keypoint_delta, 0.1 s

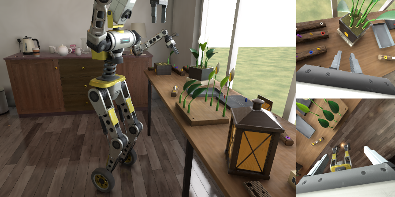R 55 2 1137, 0 100 0, -44 0 -90, 110. L 261 275 1888, 55 81 -21, -33 -2 -94, 26. Base. Camera 1315, 0 35 94, 100 -1 0

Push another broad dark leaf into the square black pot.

R500500500 L515504434496504504493505505 B500500500
